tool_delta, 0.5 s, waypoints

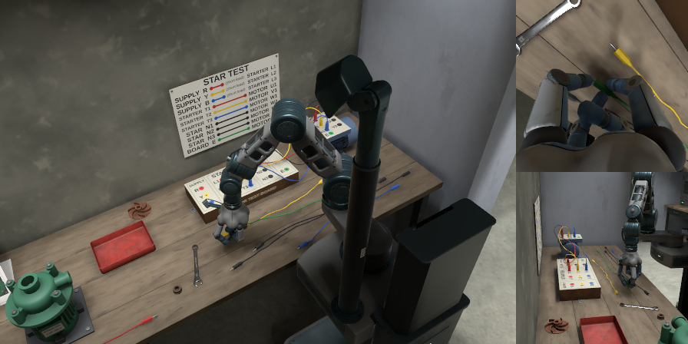R -160 1193 989, -6 100 -4, 89 7 46, 0, tips 0 -35 157, 23 0 160, 0 -23 98, 1 0 147. Base. Camera 2006, -4 67 74, 100 7 0

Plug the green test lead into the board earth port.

R500500500500500500501t500506504i483501492m500499500r512500490 B500500500
